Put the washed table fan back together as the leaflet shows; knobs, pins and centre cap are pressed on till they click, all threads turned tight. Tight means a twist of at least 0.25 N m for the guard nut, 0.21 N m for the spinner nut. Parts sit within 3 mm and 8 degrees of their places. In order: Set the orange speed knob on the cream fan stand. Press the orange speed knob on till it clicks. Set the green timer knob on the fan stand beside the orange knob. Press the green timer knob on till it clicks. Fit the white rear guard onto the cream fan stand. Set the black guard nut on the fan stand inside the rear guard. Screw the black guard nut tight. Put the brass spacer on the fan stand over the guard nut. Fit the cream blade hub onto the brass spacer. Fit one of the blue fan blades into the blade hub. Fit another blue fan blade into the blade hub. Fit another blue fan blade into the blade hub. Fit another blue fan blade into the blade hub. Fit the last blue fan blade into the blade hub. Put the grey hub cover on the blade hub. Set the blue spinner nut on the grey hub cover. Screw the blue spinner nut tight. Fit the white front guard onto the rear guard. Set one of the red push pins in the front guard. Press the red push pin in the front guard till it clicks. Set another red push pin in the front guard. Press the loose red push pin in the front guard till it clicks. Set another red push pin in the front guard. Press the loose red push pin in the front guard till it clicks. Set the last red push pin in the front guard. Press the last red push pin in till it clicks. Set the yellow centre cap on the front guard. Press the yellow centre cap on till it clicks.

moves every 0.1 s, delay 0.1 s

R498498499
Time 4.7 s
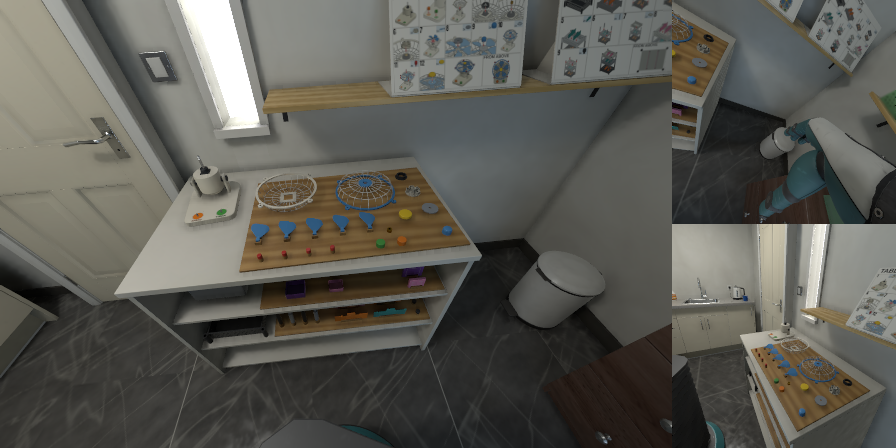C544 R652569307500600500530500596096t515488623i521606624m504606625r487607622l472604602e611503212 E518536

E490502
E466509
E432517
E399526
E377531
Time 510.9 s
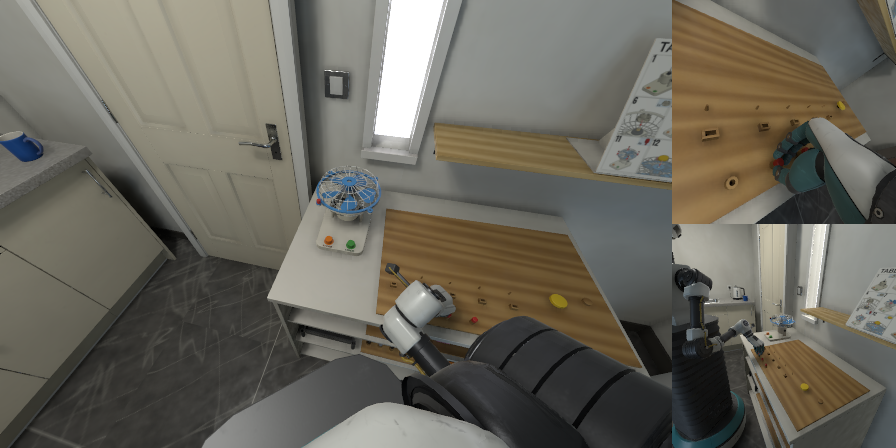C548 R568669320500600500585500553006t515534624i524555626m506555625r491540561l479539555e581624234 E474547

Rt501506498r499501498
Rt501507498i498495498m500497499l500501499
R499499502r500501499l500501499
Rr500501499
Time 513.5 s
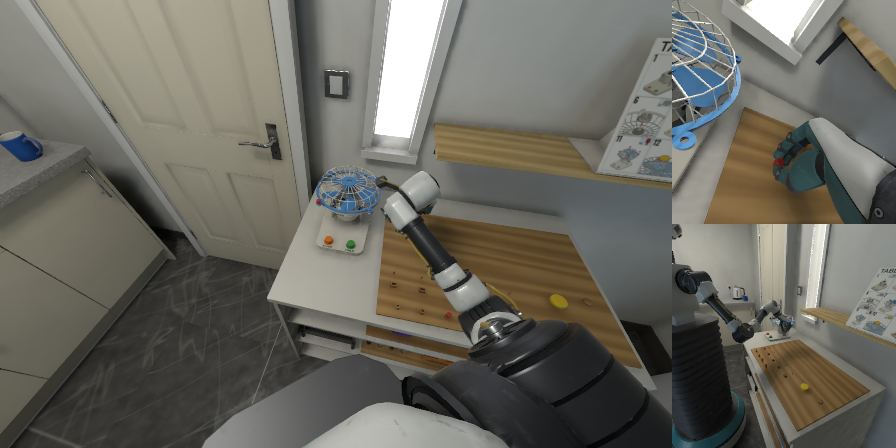C548 R562640388500600499545501589005t515534624i524555626m506554625r490543556l478542551e574617296 E474547

R477479561501476500500
R472478558501472500500
R468476555501470500500
R465475552501469500500
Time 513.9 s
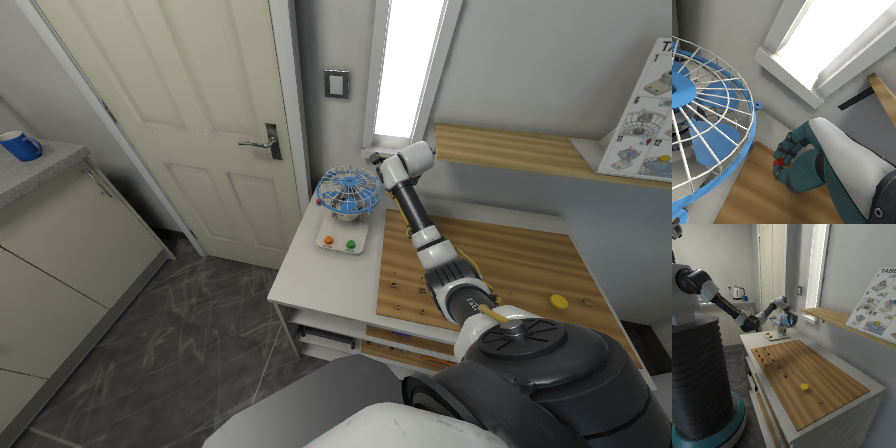C549 R555634408500600499520501598005t515534624i524555626m506554625r490543556l478542551e563611309 E474547

R466476546501472500500
R471480539501476500500
R479486526501484500500
R488492512501491500500
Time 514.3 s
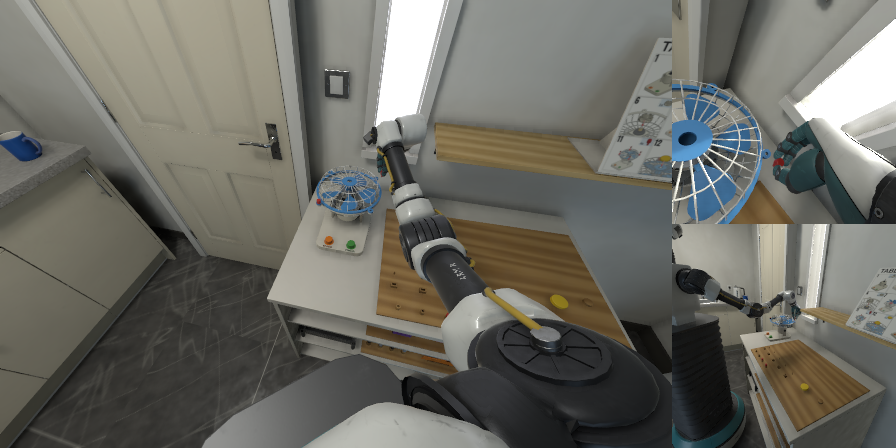C549 R543625427500600499481501598005t515534624i524555626m506554625r490543556l478542551e547590327 E474547

R495497502
hold
hold
hold
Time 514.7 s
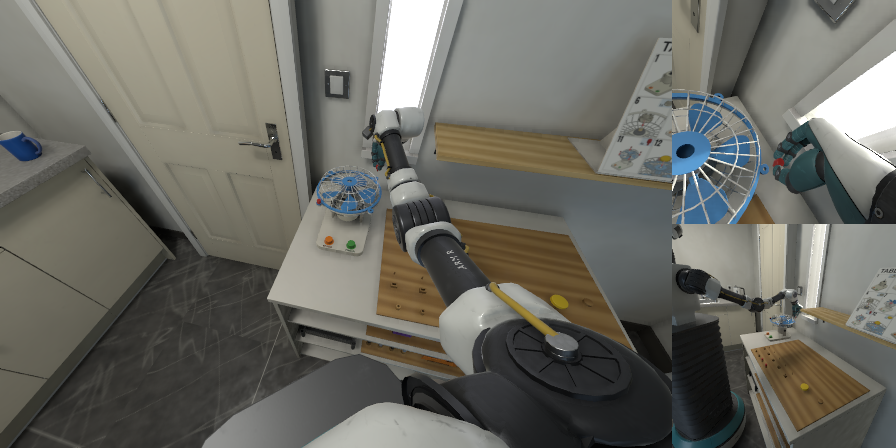C549 R541624429500600499477501597005t515534624i524555626m506554625r490543556l478542551e545589328 E474547

Ri499494498
R499498497
R499497496
hold
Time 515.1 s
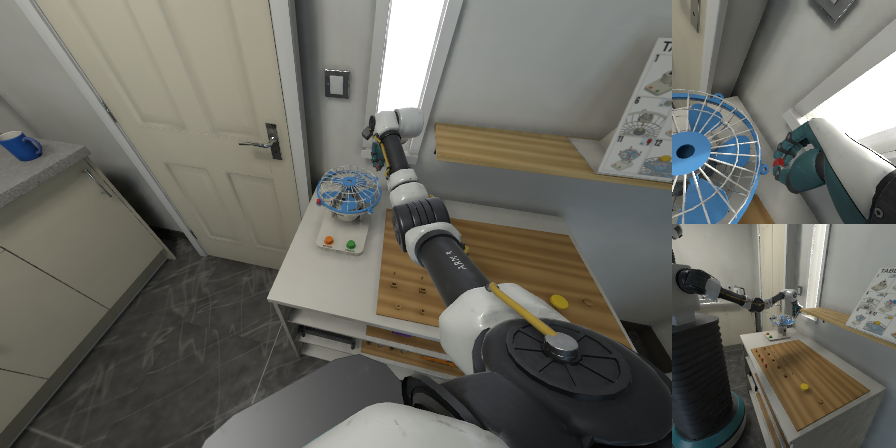C549 R541624429500600499477501597005t515534624i524555626m506554625r490543556l478542551e546589328 E474547

hold
hold
R500507497501500501500
R501514497502500502500t502512497i498492497m500495498
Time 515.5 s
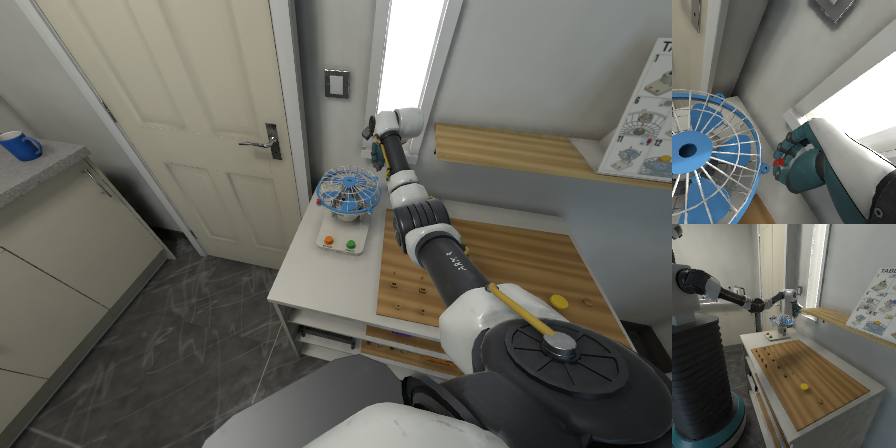C549 R541624429499600500477500597005t515534624i524555626m506554625r490543556l478542551e546590327 E474547

R502518497t502513496i498491497m500495497
R501513498502500501500t502514495m500494497
R500510498
R499507497t502513496
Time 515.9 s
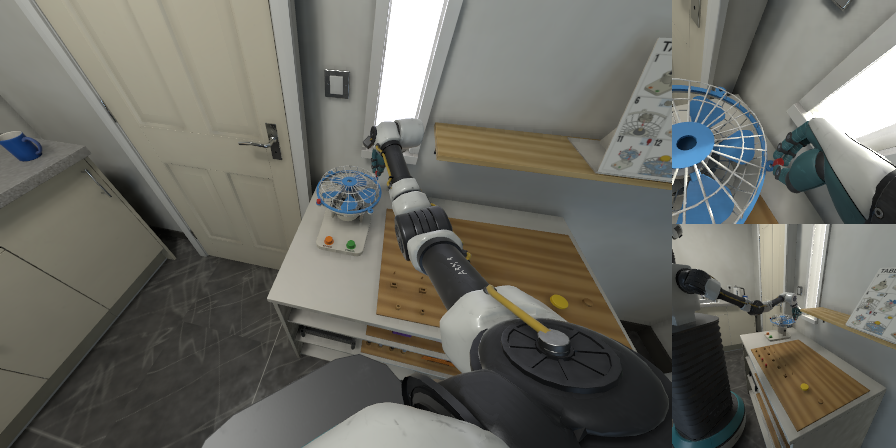C549 R541631429498600502477498597004t515535624i524555626m506553625r490543556l478542551e547594325 E474547

R499503498i498490496
hold
hold
hold
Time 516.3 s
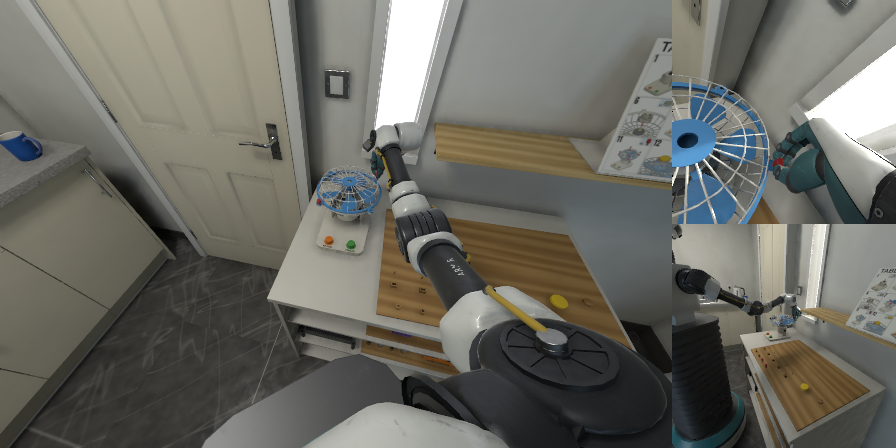C548 R541631429498600502477497597004t515535624i525554625m506553625r490543556l478542551e547594326 E474547

R500502498
R500504498
R500506498
R500506498
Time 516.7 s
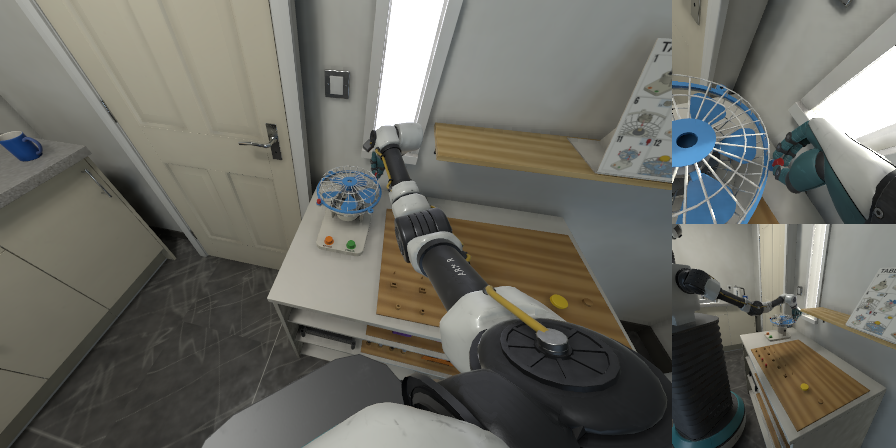C548 R541632429498600502477497597004t515535624i525554625m506552625r490543556l478542551e547594326 E474547

R500506498
hold
R501502498t502514496m500496499
Rt502510497i497493497m500497499
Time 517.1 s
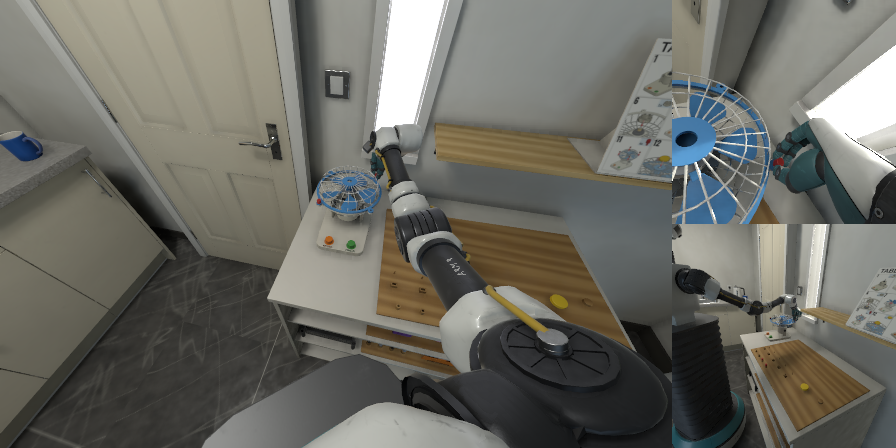C548 R541633430498600502477497597004t515535624i525554625m506552625r490543556l478542551e547594326 E474547

Rt501504499i499498499m500499499
Rt500499500i500501500m500501499
Rt500497500i501503500m500503500
R500501497t500495500i500505500m500505500
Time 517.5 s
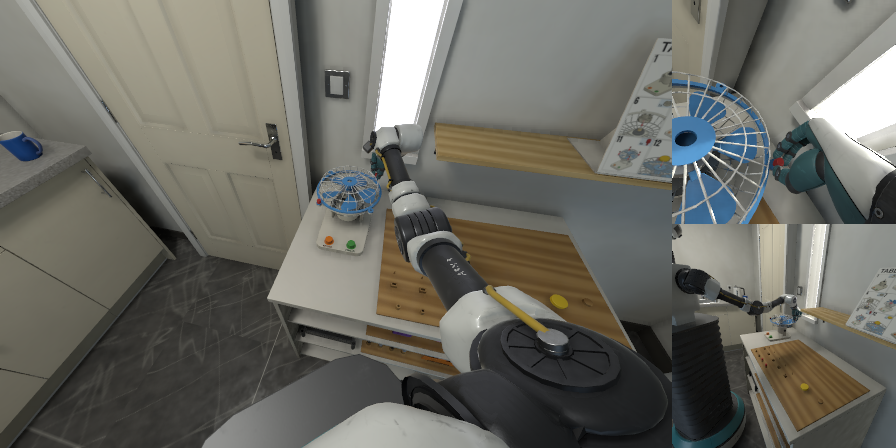C549 R542633429498600502477497597007t515533624i525557626m506554625r490543556l478542551e547594326 E474547

Rt500494500i500508499m500511500r500498503l501498503
Rt500497500i499508499m500508500r500499503l500499503
Rt500501500i499504500r500498506l501498506
Rr500499503l500499503
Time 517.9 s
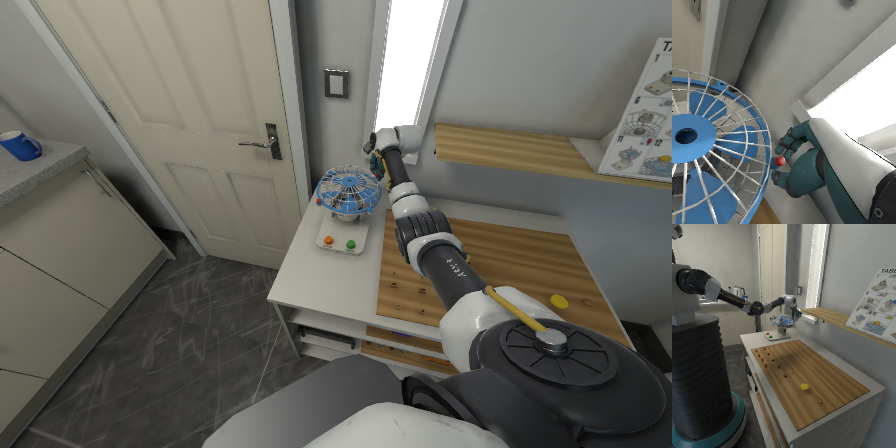C549 R541634429498600502477498597020t515529624i524565625m506563625r490542560l478540554e547594325 E474547

R499493498499500500500
R499489499499500499500i500499500r500500502l500500502
R498486499499500498500
R498487498499500498500
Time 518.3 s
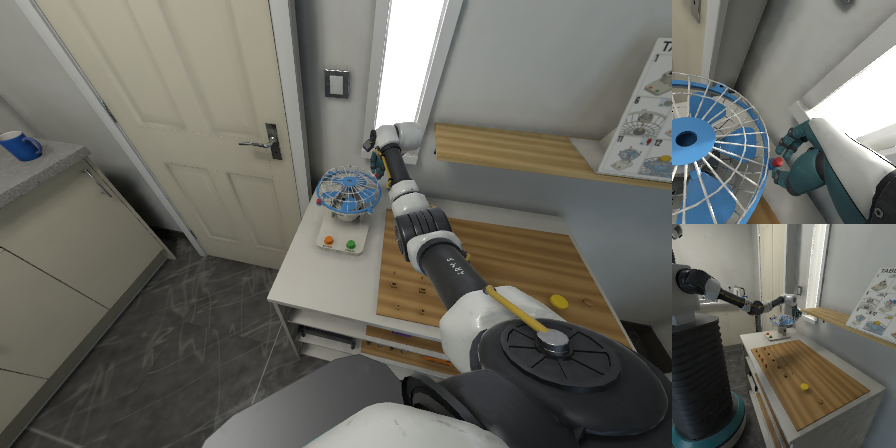C549 R541631429499600501477499597018t515530624i524564625m506563625r490541563l478540557e547593326 E474547

R499490498r500500502l500500502
hold
Rl501500501
Rr500499501
hold
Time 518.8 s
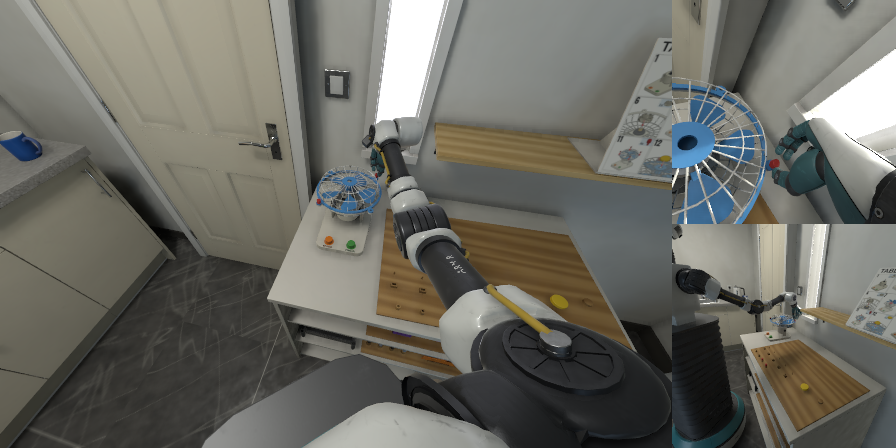C549 R541629429500600500477500597018t515530624i524564625m506563625r490540566l479539559e546592326 E474547

Rl500499500
R499497498
hold
hold
R500498498
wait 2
R501501500496500504500
R501504501492500508500t500504500i500496500m500496500
R501503501493500508500
Rt500504500i500496500m500496500
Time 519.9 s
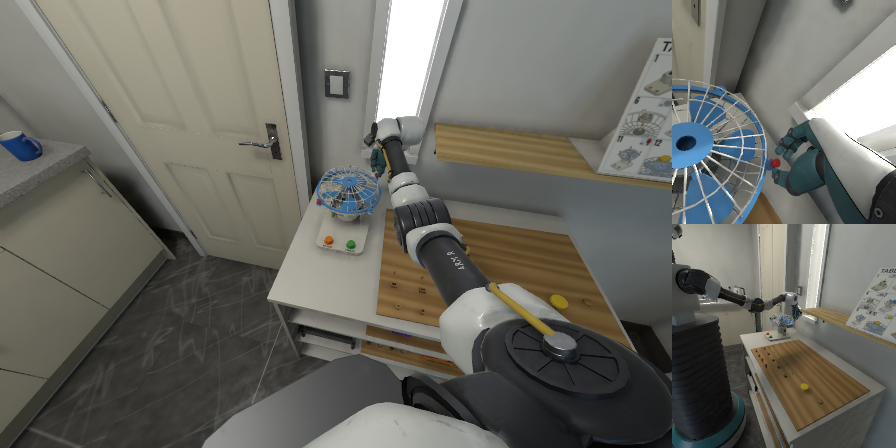C549 R542630429495600495477503597017t515531624i524563625m506563625r490540566l479539559e546587329 E474547

Rt500504500i500495500m500496500
Rt500499500m500496500
Ri500495500m500496500
Ri499495500m500495500
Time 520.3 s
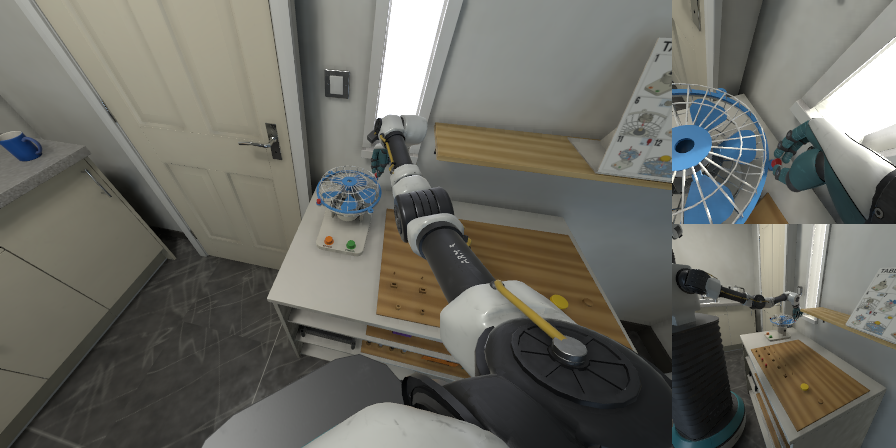C549 R541631429492599493476505597007t515534624i524557625m506557625r490540566l479539559e546584330 E474547

Rm500495500
Rt500501500i499499500m499500500
Rt501507498i499497498m500499498r500500499
Rt501508498r500501498l500501498
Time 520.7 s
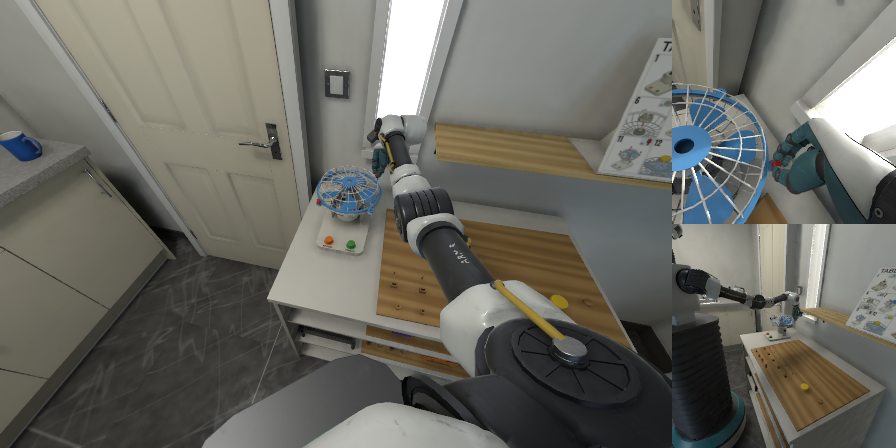C549 R541631429492599493476505597005t515533624i523553626m506553625r490540566l479539559e546584330 E474547

R499499497502500497500i500496499m500498499r500500497l501500497
R498499496504500495500r500500497l501500497
R496499495506500494500r500500497l500500498
R497499495505500494500m500498499
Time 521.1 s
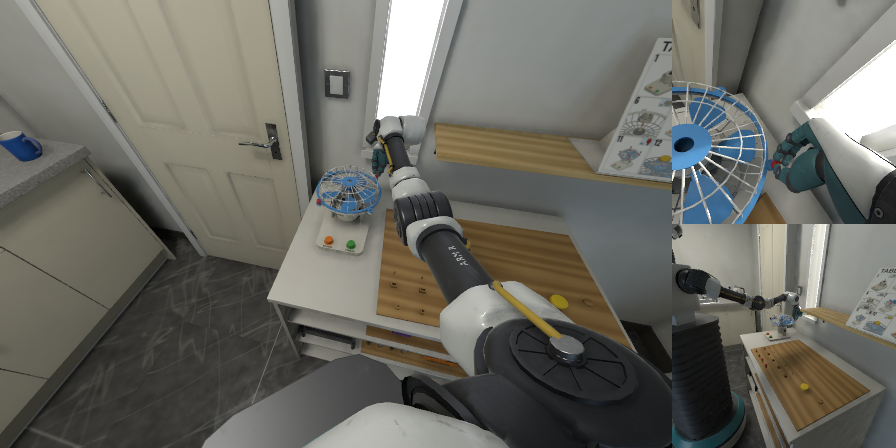C549 R541631429496600496476503597001t515536623i524552625m506552624r491540562l479539556e546589328 E474547

R497499496r499501499l500501499
R498499497501500498500t500505499m500499500
hold
Rm500499500
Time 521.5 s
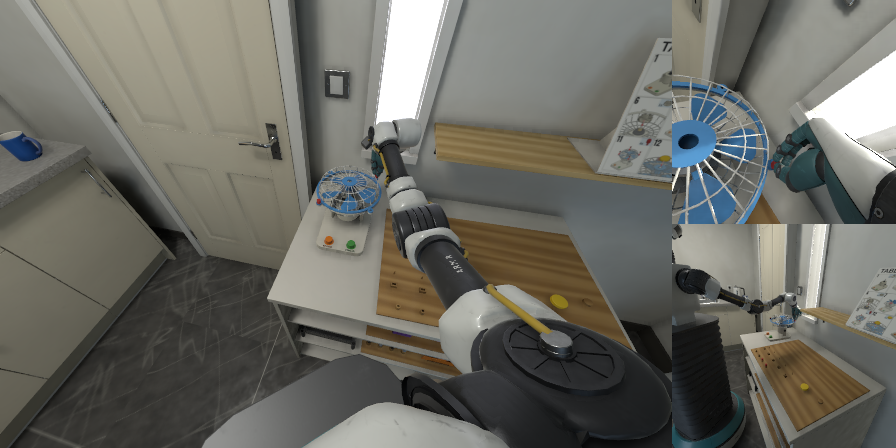C549 R541630429500600500477500597000t515539623i524551625m506551624r490541561l479540555e546592327 E474547

Rt501504499i499498499
Rm500498500
Rt501505499i499497499
R498500499t501507498m500497499
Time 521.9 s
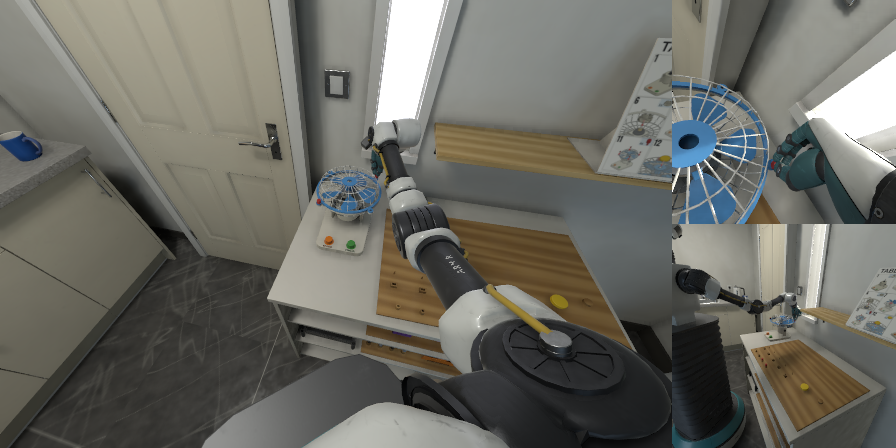C549 R541630429500600500477500597000t515539623i523551625m506551624r490541561l479540555e546592327 E474547

Ri499496498r500501499l500500499
Rt501509497i499496498m499496498
R498500499t501510496i499496498r500501498
Rt501511496i499496498m499495497l500501499
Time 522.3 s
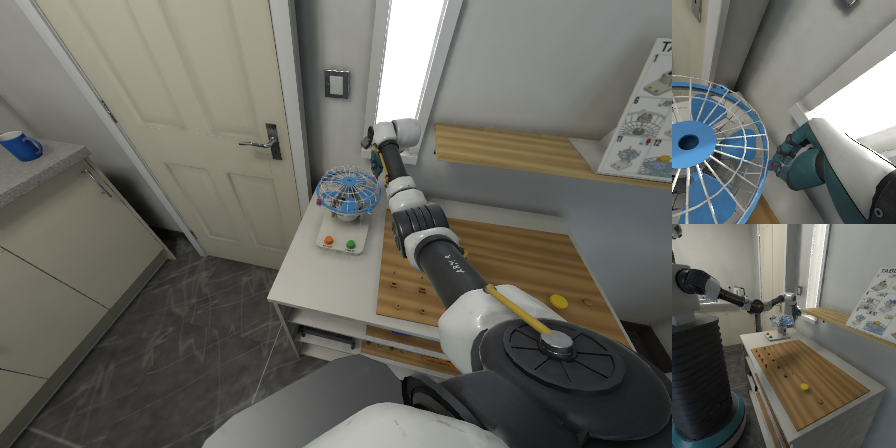C548 R541630429500600500477501597000t515539623i523549624m506551624r490542560l478540554e545592327 E474547

Rt502512495i499495498r500500498l501501498
Rt502512495m500495497
R499503499t502513495r500501498
R499506499t501511496r500501498l500501499
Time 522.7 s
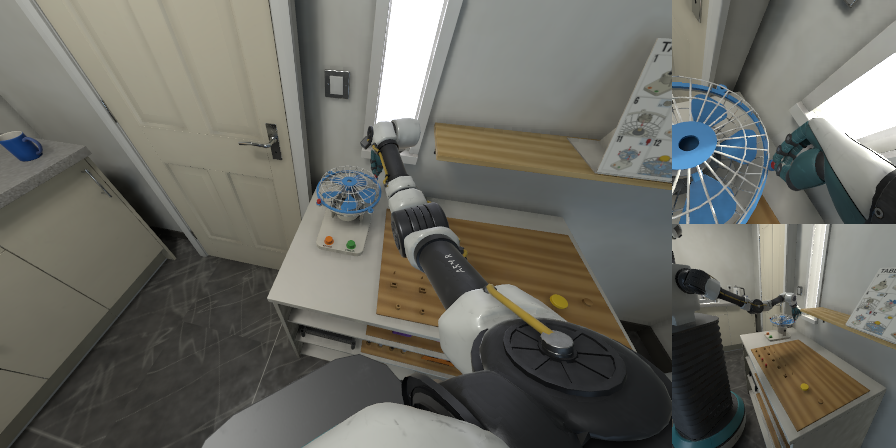C548 R541630429500600499477501597000t515541623i524549624m505550624r490542558l479541553e545591327 E474547

R499507499l500501499
R499507498500500500500t501510496
Ri498496498m500497498l500500499
Rt501509497
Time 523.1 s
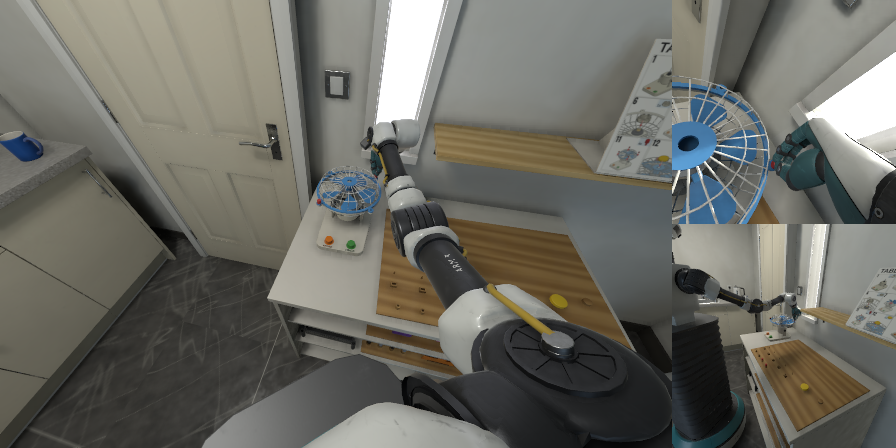C548 R541631430500600500477500597000t516541623i524549624m506549623r490543557l478542552e545591328 E474547

Rm500497499
R499507499
R499510499
R499512499
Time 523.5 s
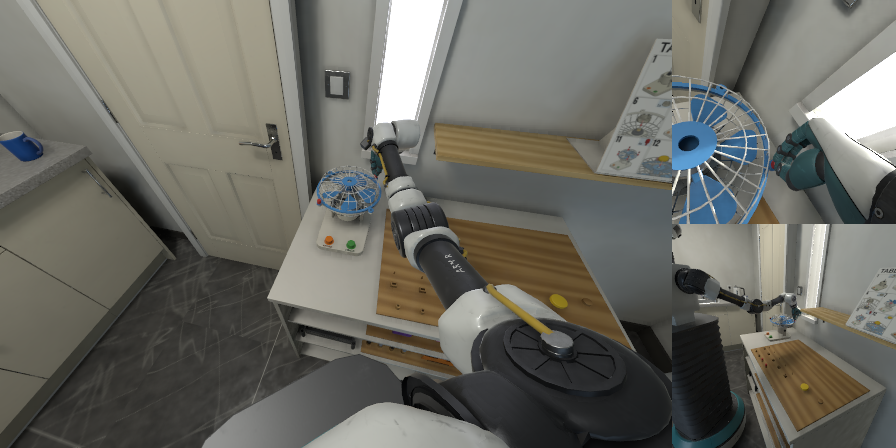C548 R541631430500600500477500597000t516540623i523550624m506549623r490543556l478542551e545591328 E474547

R499515498
R499516499
hold
hold
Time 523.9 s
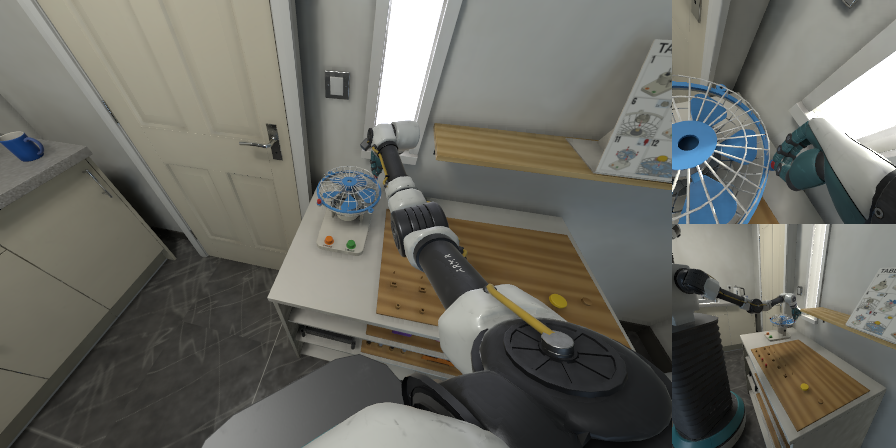C548 R541631431500600501477499597000t516541623i523550624m506549623r490543556l478542551e545591329 E474547

hold
hold
R499507498
R500502498
R500498498
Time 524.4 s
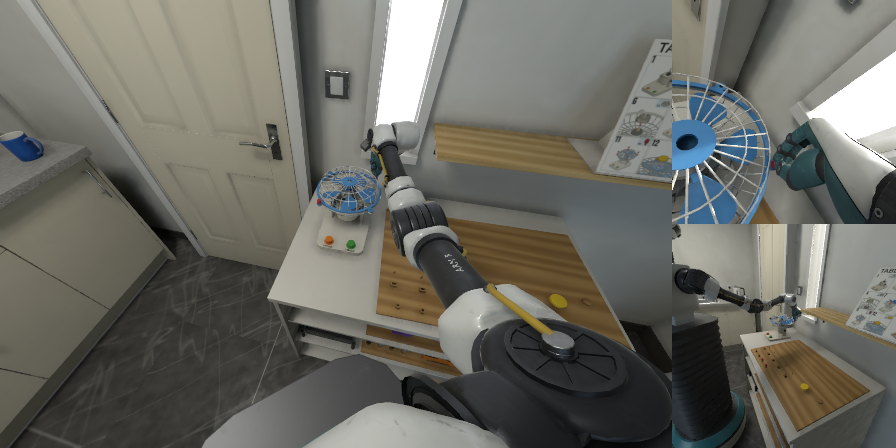C548 R541632430500600500477500597000t516542622i523551624m506549624r490543556l478542551e545591328 E474547

R500493498i499495498m500497498
R500486498t500502499i500500499m500502500r500500502l500499501
R500480497t500492501i501509501m500511501r500497504l501499503
R500477497t499485502i501515501m500517502r500498505l501498507
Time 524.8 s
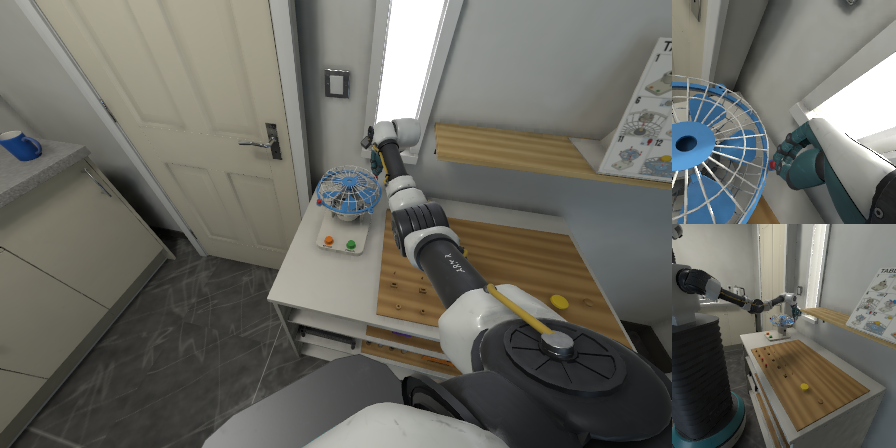C549 R541629429500600500477500597000t516541622i524553624m506552624r490542558l478541552e546591327 E474547

R499481496i500515501m500515501r500499504l501499504
R499487497r500500503l500499502
Rr500500502l500500502
Rr500500502
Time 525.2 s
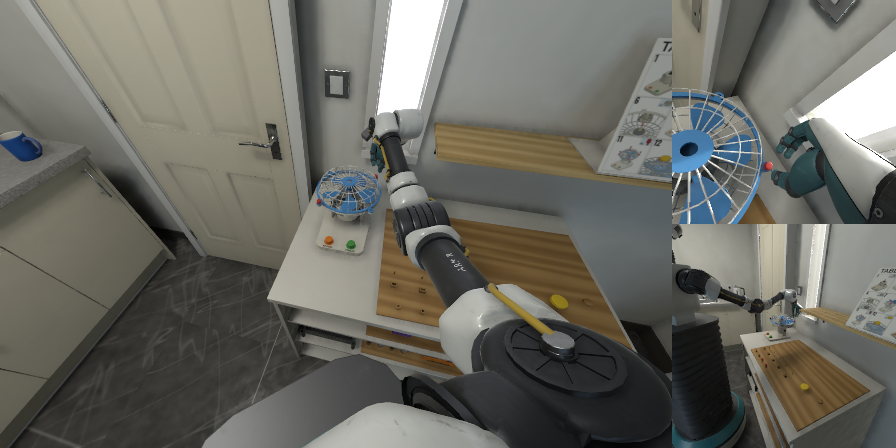C549 R541624429500600500477500597025t515527624i524567625m506567625r490540563l478539557e546590327 E474547

Rt500499500r500500502
Rr500500502l500500502
R504500492500504500500t500501500i500499500m500499500r500500502
R512505481500510500500
R522511468500518500500
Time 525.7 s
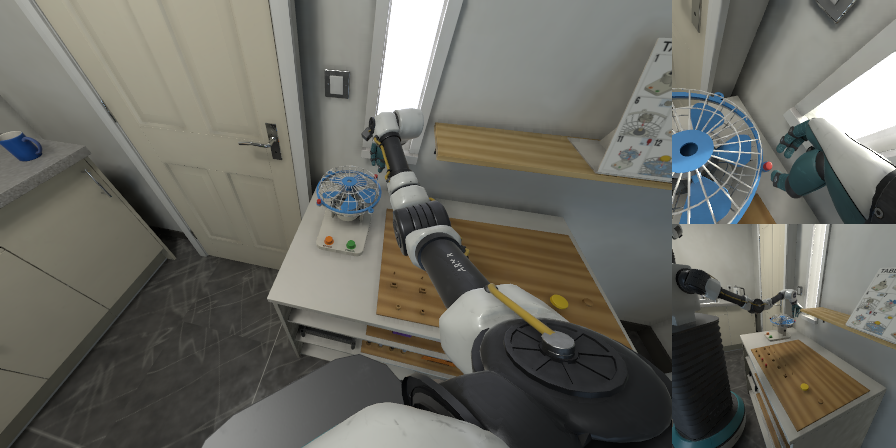C549 R541624428500600500478500597026t515527624i524567625m506567625r490540565l478540559e546591327 E474547

R530515457500523500500
R534517450500527500500
R536519447500529500500
R536519448500530500500
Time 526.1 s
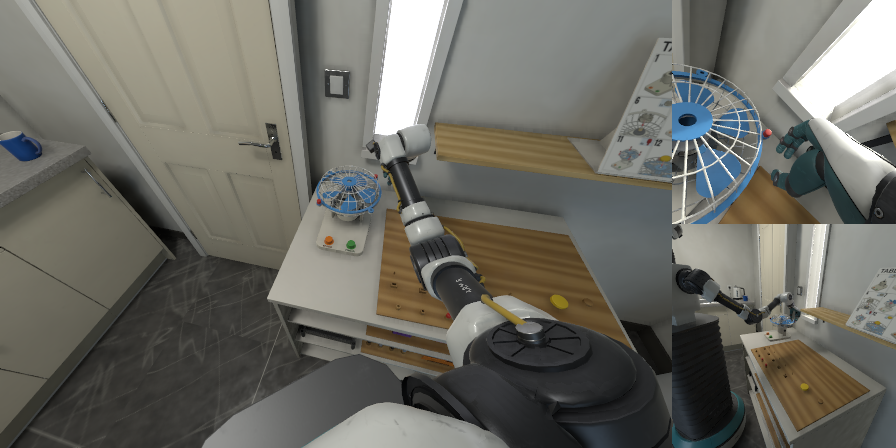C549 R553631412500600500509500600024t515528624i524567625m506566625r490540566l478540560e562610311 E474547

R538520450500530500500
R540520454500530500500
R542520458499529500500
R544520462499530500500
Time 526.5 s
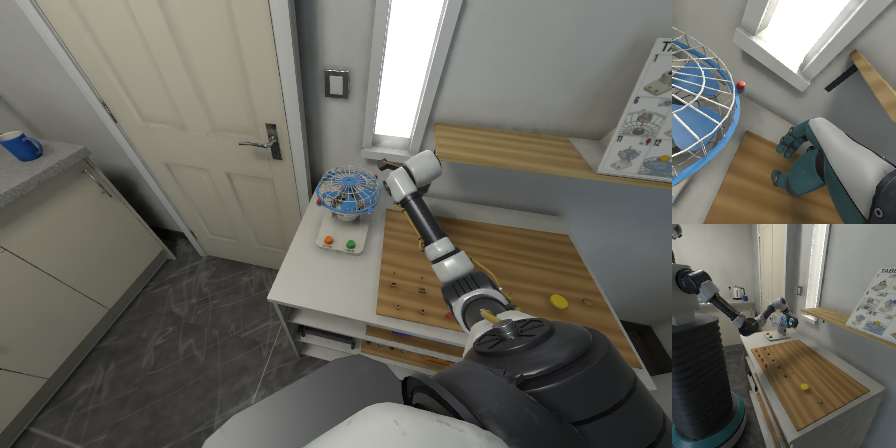C548 R567638395500600501546499589024t515528624i524567625m506566625r490540566l478540560e578615297 E474547

R545519466499530500500
R546519470500531500500
R546519474500530500500
R548520476500531500500
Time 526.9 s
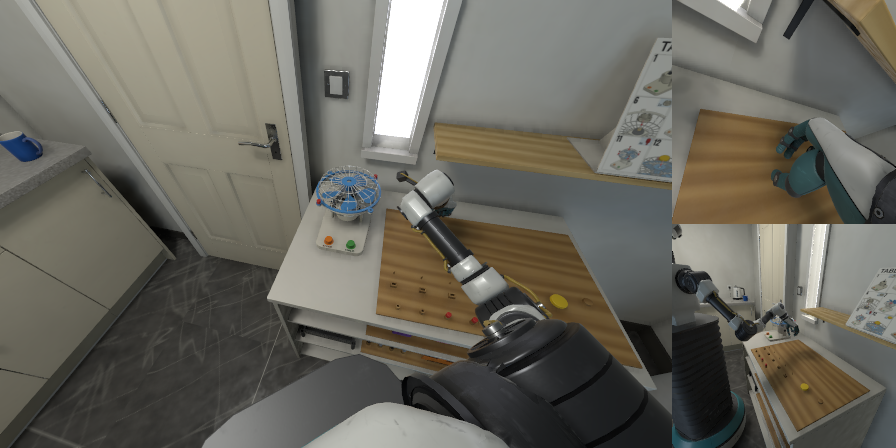C548 R584646383500600500576500565024t515528624i524567625m506566625r490540566l478540560e590611289 E474547

R548520477499531500500
R545518479500529500500
R540515481500525499500
R528510487500517499500
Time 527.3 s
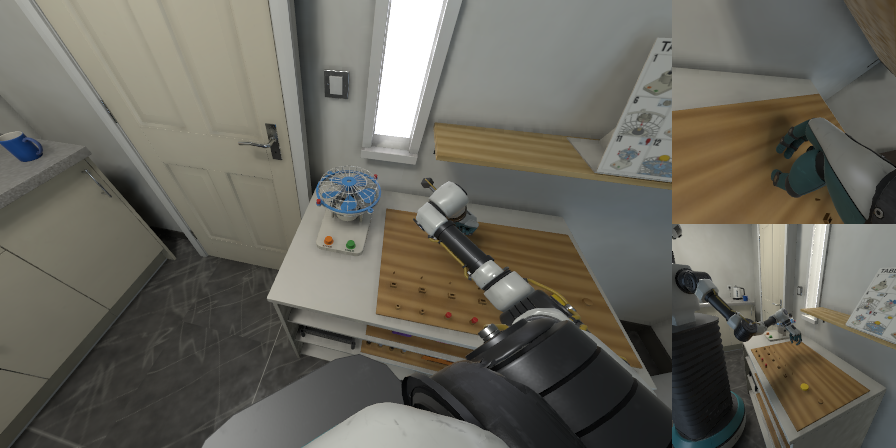C548 R602654375499600500595500532024t515528624i524567625m506566625r490540566l478540560e596607287 E474547

R514504493
hold
hold
R499498499500500500500
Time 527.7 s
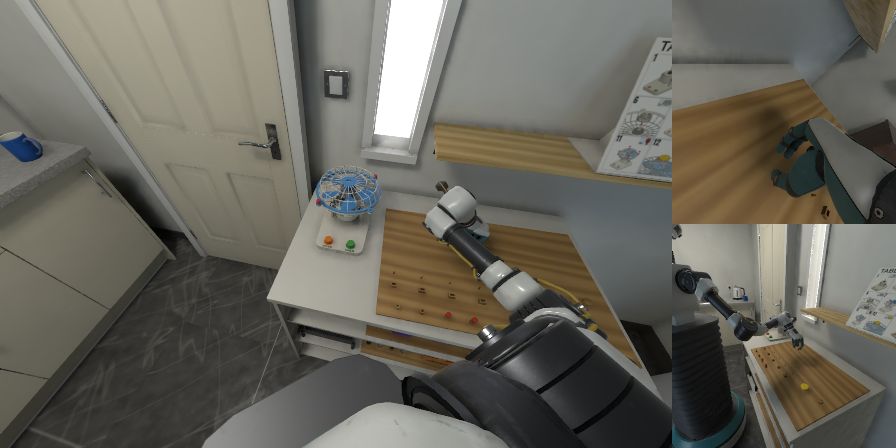C548 R607656373500600500598500521024t515528624i524567625m506566625r490540566l478540560e597606287 E474547

hold
hold
hold
hold
R498499500
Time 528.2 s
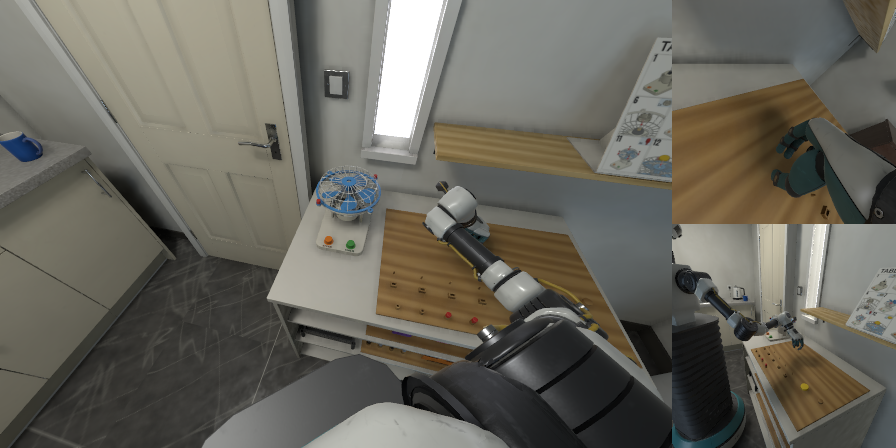C548 R607656373500600500598500521024t515528624i524567625m506566625r490540566l478540560e597606286 E474547

R498499501
hold
hold
hold
